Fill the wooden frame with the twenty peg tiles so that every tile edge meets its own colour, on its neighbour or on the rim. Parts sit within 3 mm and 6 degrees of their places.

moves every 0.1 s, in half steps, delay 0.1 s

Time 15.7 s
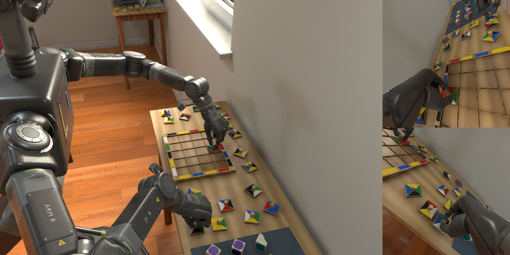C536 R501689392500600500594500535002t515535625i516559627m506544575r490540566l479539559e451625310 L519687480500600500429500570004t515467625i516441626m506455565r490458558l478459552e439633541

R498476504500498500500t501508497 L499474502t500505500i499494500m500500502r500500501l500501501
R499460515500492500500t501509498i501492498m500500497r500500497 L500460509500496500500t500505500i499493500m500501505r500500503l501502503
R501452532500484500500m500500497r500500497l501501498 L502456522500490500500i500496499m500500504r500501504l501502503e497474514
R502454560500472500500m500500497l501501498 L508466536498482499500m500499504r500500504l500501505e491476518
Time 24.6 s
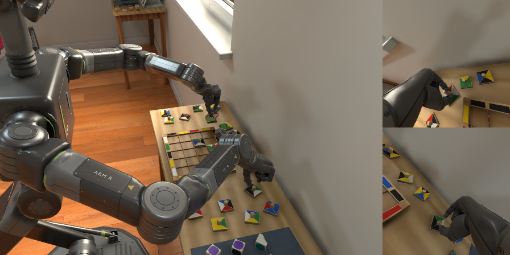C536 R549683427500600499588500547011t515528624i515565625m506543574r490540566l478539559e483626350 L518676519501600500439500421001t515464624i516441626m507456566r490459559l479460553e437627545

L447500438499436502500e541508452
L450500444499442502500e540496455
L459506453501452503500r500499499e535480464
L468518463501462503500e529474470
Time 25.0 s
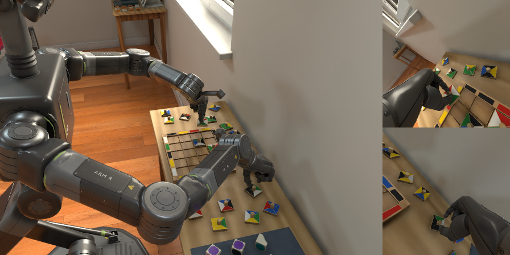C536 R549684427500600499588500547011t515528624i515565625m506543574r490540566l478539559e483626350 L507676506501600500480500402001t515464624i516441626m507455564r490459558l478459553e445628536

L478524477499474502500e520478479
L486526488499486502500e511486488
L492518494499494502500e506494492
L496506498
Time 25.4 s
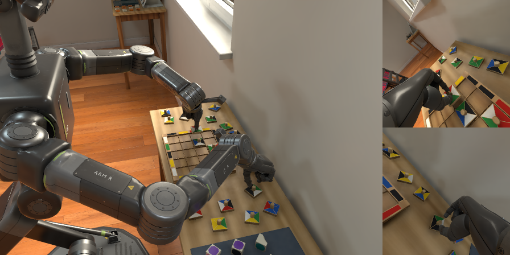C536 R549683427500600500588500547011t515528624i515565625m506543574r490540566l478539559e483626350 L502681501500600500500500400001t515464624i516441626m507455564r490458557l478459553e449624532

hold
hold
R497512501 L496508500500498500500
R499526502t500503500i500498500 L495520502500496500500e502500496
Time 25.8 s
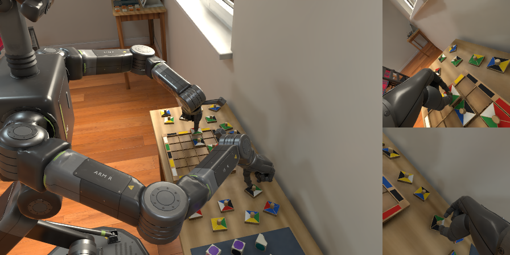C536 R549684427500600500588500547011t515528624i515565625m506543574r490540566l478539559e483626350 L502682500500600500501500400001t515464624i516441626m507455564r490458557l478459553e449624531

R499530502t500505500i500496500 L495524502e504496497
R498520499i500496500 L497516501t501495498i501506498e504494497
Rt499504500i500496500 L498512499t500498500i500502500e504494497
R498500499t499504500i500495500 L497506501t500499500i500499500e504492497
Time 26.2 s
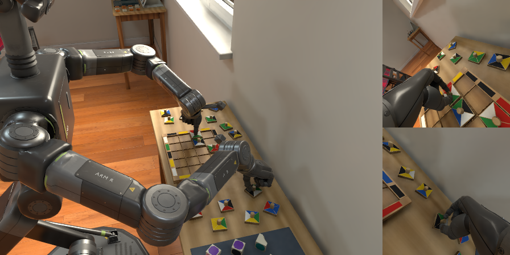C536 R549689427500600500588500547005t515533624i516562625m506543574r490540566l478539559e483629351 L502687500500600500503500400002t515465624i516442625m507455564r490458557l478459553e450623531

Rt500504500 Lt500501500i500498500e501494498
R499496502i500499500 Lt500502500i500498500
R497488501t501504499i501496499m500500499r500500499 L498490499t500502500i500497500
R495476502t501507497i501493497m500500497r500500497l501500497 L499476502t500505500i499495500m500500502r500501501l500500501
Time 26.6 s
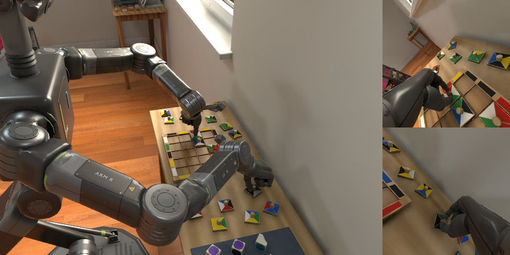C536 R549689427500600499588500547001t515535625i516560626m506544575r490540566l478539559e483629351 L502687500500600500503500400004t515467625i516439626m507455564r490458557l478459553e450622530

R487460507503496499500i501492497 L503460511501508498500m500501505r500500503
R474452518502488501500t500508498i501492498m500500497r500500497 L507456522500518500500m499500504r500500504l501503503
R454454532500478500500m500500497r500500497l500500498 L513466539500532500500m499501506r500501503l501502504
R435458545500468500500m500500497l500500498e504480497 L521480554500546500500m500501505r500500502
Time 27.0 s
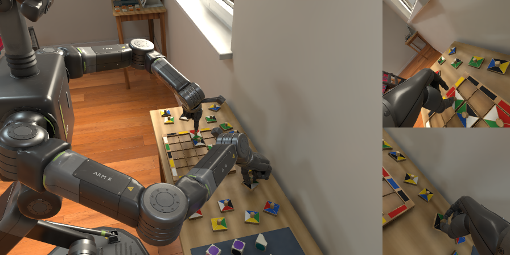C536 R545682430500600500585500552001t515535624i516558625m506544571r490540562l479539557e483626350 L503680503500600500494500400011t515471625i515434626m506456569r490458561l479461555e449618533

R420472557500460500500t501508498m500500497r500500497l500500498e504484500 L526492570500558500500m500501504r500500502
R412480564500456500500m500500497l500501498 L529496577498564499500m500500502r500500502l500500502e443476565
R406490566500454500500 L530498579498566499500r500500502e438480562
R406494566500452500500m500500497r500501498l500501498 L530498579501568498500m500499501r500500502l500500502e436484557
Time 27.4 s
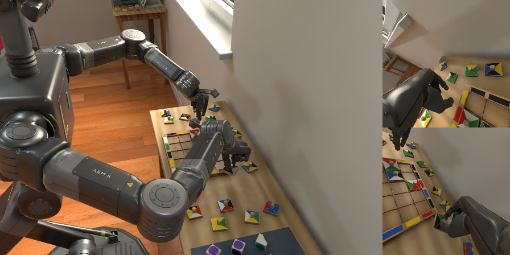C536 R528676442500600500566500575001t515536625i516558626m506544567r490540559l478540554e483623350 L509679518499600500454500411011t515471625i515434626m506457573r490459564l478461558e440613545

R404498565499452502500 L532498580501570498500
R408498562499454502500 L531498578498568499500r500501501
R407498564502454501500r500502499 L532496580498568499500r500501501
R407500564502454501500 L530498579498568499500
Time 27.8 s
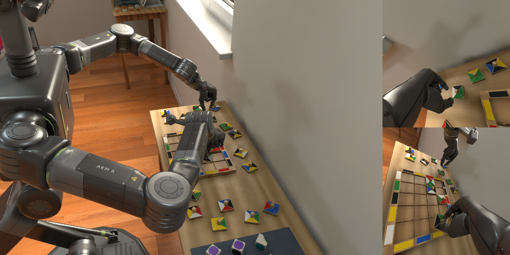C536 R509676455500600500537500593001t515536625i516558626m506544565r490541558l478541552e485624355 L516679535499600500417499445011t515471625i515434626m506456574r490459565l478461559e427611555

R415498557500458500500 L529498572499562497500
R425498551500462500500 L527498564499556497500e496502503
R435504542502466501500 L523500555501548498500
R445512534502472501500 L519504544501540498500
